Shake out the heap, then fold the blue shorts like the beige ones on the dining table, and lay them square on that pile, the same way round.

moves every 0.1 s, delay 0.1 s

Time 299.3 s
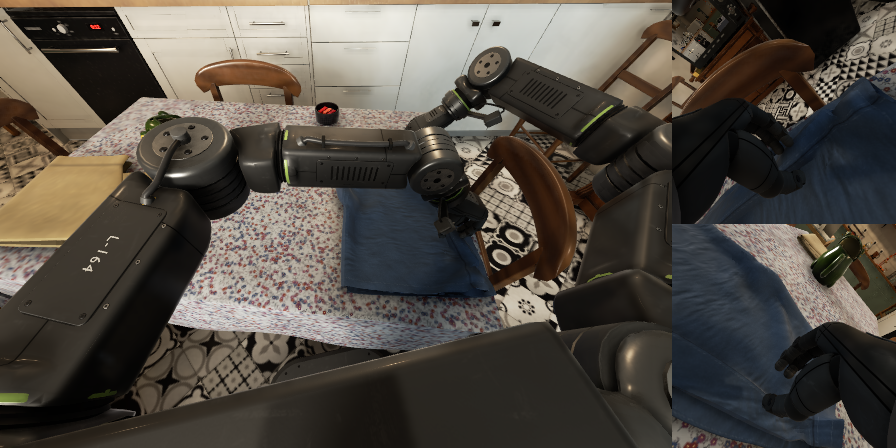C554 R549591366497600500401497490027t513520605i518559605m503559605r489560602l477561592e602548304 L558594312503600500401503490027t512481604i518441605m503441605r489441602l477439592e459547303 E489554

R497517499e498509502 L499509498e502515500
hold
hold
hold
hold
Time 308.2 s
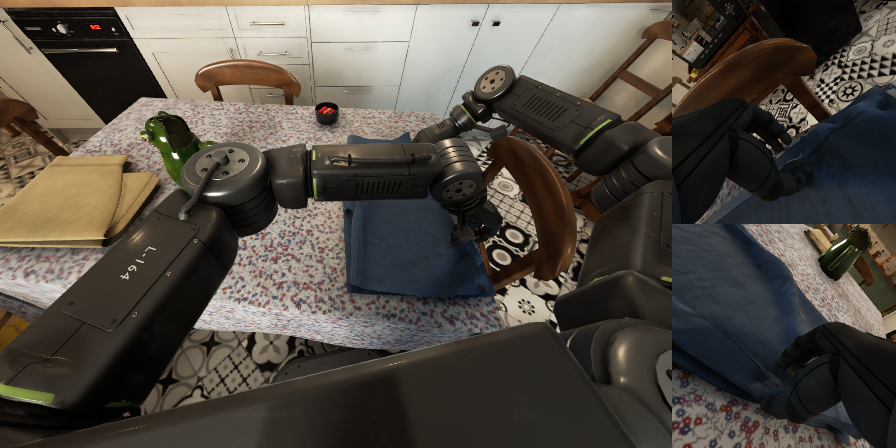C554 R556597367497600499401497490035t513516605i517564606m503562605r489562603l476563592e604551302 L566597311503600500401503490035t513485604i518437605m504438605r489438602l477436592e467553301 E489554

Rl501501500 Lr500499500
Ri500499500
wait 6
R500496499 L500495498
R501490499 L501488498
R502482499 L502480498500499500500
R502475499500501500500e500489500 L501473498500497500500e503493500
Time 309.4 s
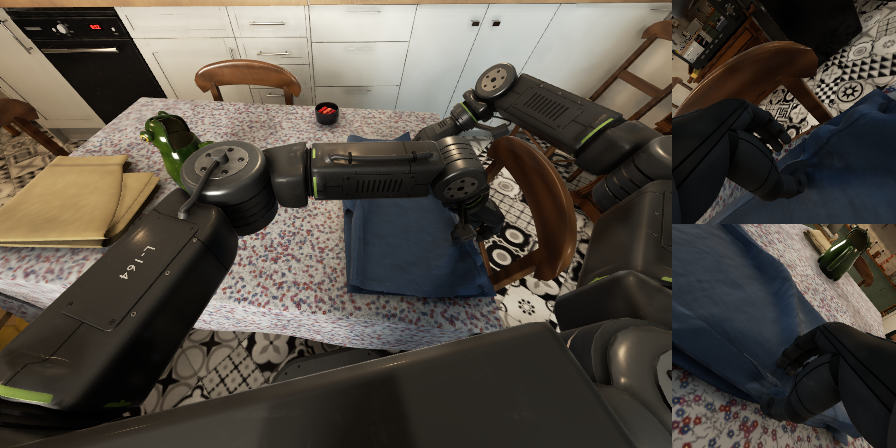C554 R557596367497600499401497490033t513516604i518562605m504562605r489563602l477564592e604551302 L566596311503600500401503490034t513484604i517437605m503437605r490437602l477435592e467552301 E489554

R501471498500504500500e502484499 L498469499501493500500e498478499
R500469498500508500500e505482494 L494468500501489499500e493472500
R498469497500512500500 L488469502501485498500e486468501
R497469497500515501500 L482471502501482498500e482474502
R494471496500516501500 L477473504501481498500e477476502
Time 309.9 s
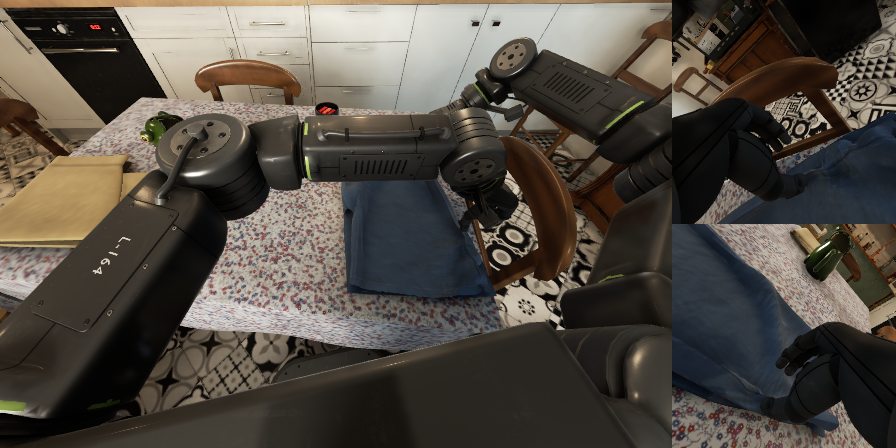C554 R557585366497600500400497499033t513516604i518562605m504562605r489563602l477564592e605546300 L565584311504600501402504478034t513484604i517437605m503437605r490437602l477435592e466544301 E489554

R493473495501516501500 L472475504501481498500e474478502
R492476494501516501500 L468477506501481498500e471479501
R492478494500516501500 L465479506501481498500e469480500
R491479494500516501500 L462482507501481498500
R490481494500516501500 L461484507501481498500
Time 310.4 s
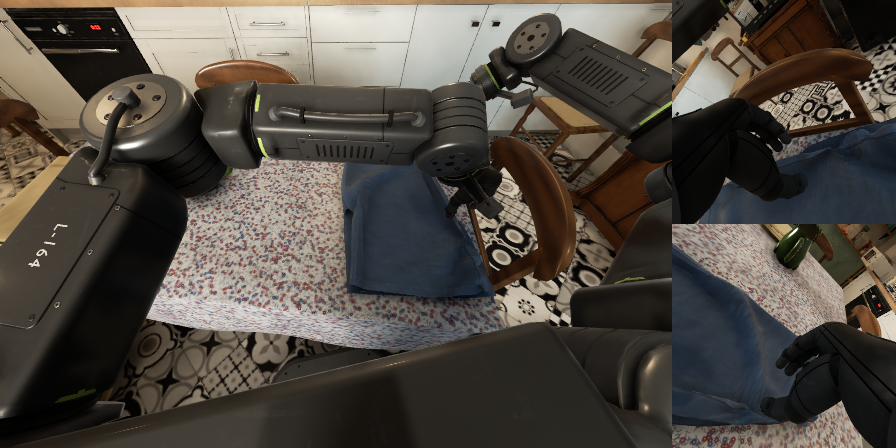C554 R555576365496600501402496520033t513516604i518562605m504562605r489563602l477564592e609543296 L554576314507600504411508454034t513484604i517437605m503437605r490437602l477435592e455535302 E489554

R490483493500516501500 L461487507501481498500
R490485493500516500500 L461489507500482499500
R489486493500515500500 L461491508500483500500
R488487493500515500500 L460492509499484501500
R486488493500516500500 L458492510499484501500e471490494
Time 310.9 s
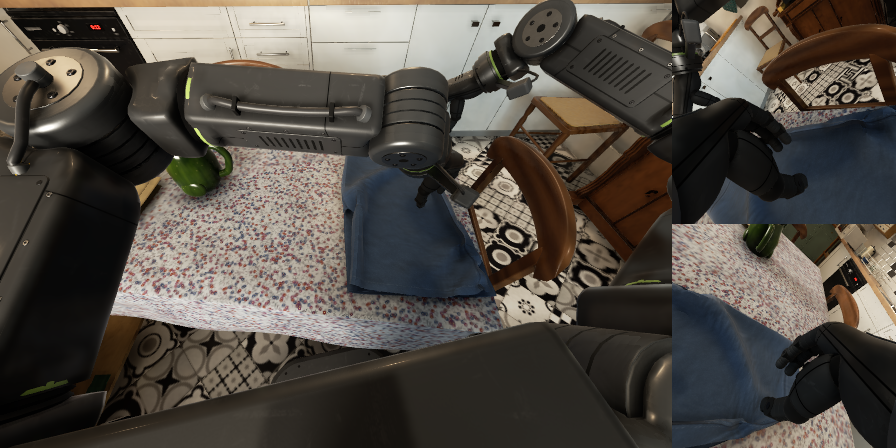C554 R551570363496600502409496541033t513516604i518562605m504562605r489563602l477564592e611541293 L539571317507600506425510434034t513484604i517437605m503437605r490437602l477435592e443530301 E489554

R485488492500516500500 L456493510499484501500e470491493
R484488491500516500500 L454493510499484501500e469492492
R483489491500516500500 L452494511498484501500e468494491
R482489490500516500500 L450494512498485502500e466488487
R481490490500516500500 L448494513498485502500e465482483
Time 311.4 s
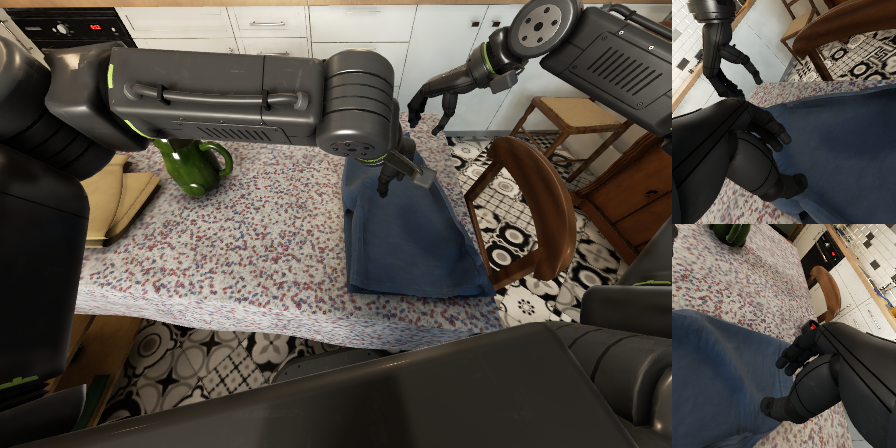C554 R545566360497600502420496559033t513516604i518562605m504562605r489563602l477564592e612539291 L522568322505600506441508419034t513484604i517437605m503437605r490437602l477435592e430527298 E489554

R479490490500515500500 L446494514499485502500e464484481
R478492490500515499500 L444495514499484501500e463490481
R478493489500516499500 L442496515499484501500e462496481
R477494489500516499500 L440497516498484501500e463493478
R477494489500515500500 L441497516498485501500e465490475
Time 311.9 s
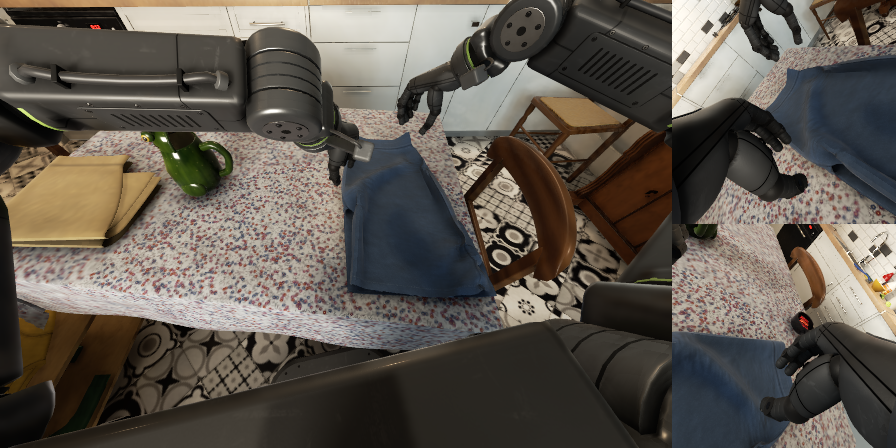C554 R538563357498600502434497575033t513516604i518562605m504562605r489563602l477564592e611536292 L500567328503600505459505409034t513484604i517437605m503437605r490437602l477435592e416522291 E489554

R478495489500514500500 L443497515499486501500e468492475
R480497491500513500500 L450498512499488501500
R483498492500510500500 L458498510499490501500
R488499494500507500500 L470499507499493501500
R493499496500504500500 L482499504
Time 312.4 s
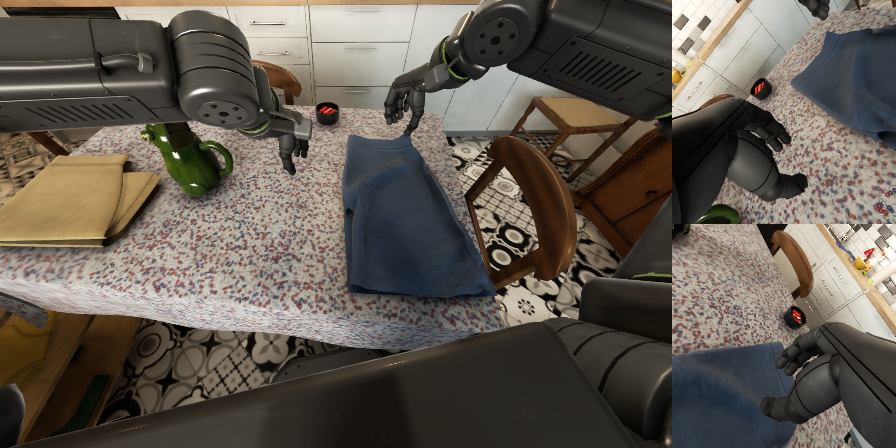C554 R530561354499600503448497585033t513516604i518562605m504562605r489563602l477564592e608532295 L481566333501600503475503403034t513484604i517437605m503437605r490437602l477435592e404520283 E489554

hold
hold
hold
hold
B497498495
B487491483
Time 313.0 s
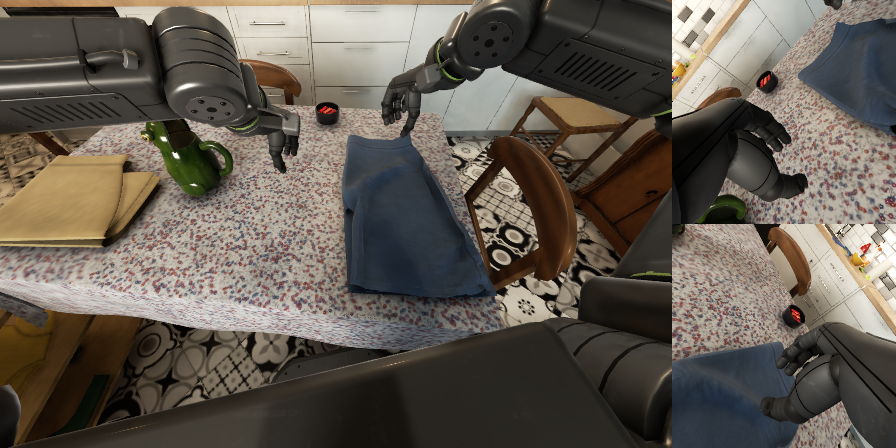C554 R529561353499600503450497587033t513516604i518562605m504562605r489563602l477564592e607531296 L478566334500600503477503403034t513484604i517437605m503437605r490437602l477435592e401521281 E489554

B474482465
B462475449
B454471440
B452469438
B456471443
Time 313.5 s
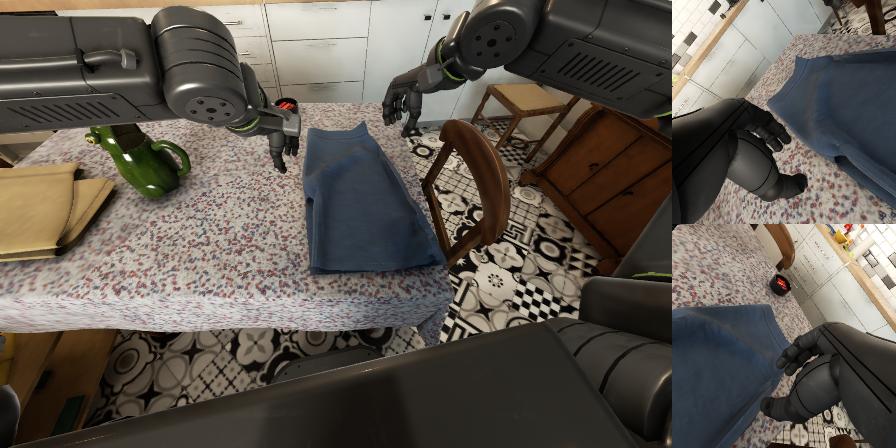C555 R529561352499600503450497587033t513516604i518562605m504562605r489563602l477564592e607531295 L478566334500600503477503403034t513484604i517437605m503437605r490437602l477435592e401520280 E489554

B466477454
B478486470
hold
hold
hold
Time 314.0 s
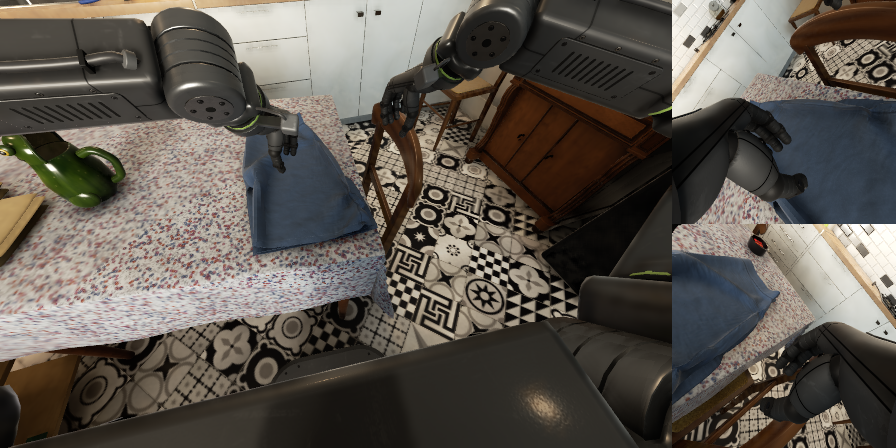C554 R528561354498600503450497587033t513516604i518562605m504562605r489563602l477564592e605531298 L477566335500600503477503403034t513484604i517437605m503437605r490437602l477435592e400521282 E489554

hold
hold
hold
hold
hold
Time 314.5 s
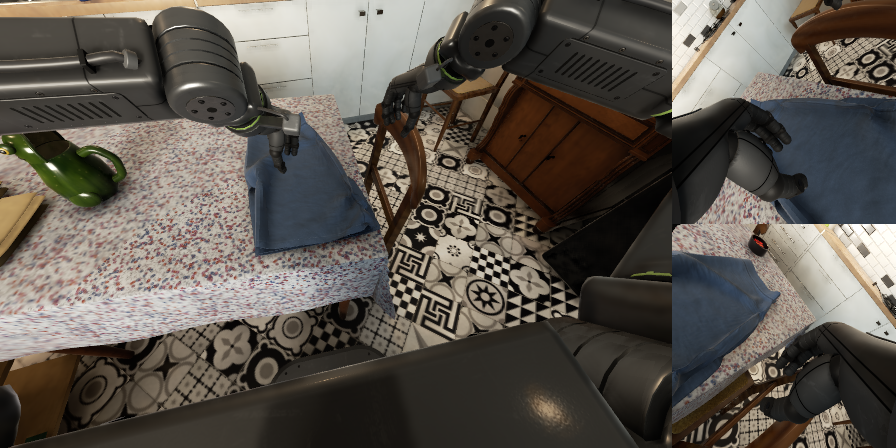C554 R529561353498600503450497587033t513516604i518562605m504562605r489563602l477564592e607531296 L478566334500600503477503403034t513484604i517437605m503437605r490437602l477435592e401521281 E489554

E503498
E519490
E539480
E549475
E540480
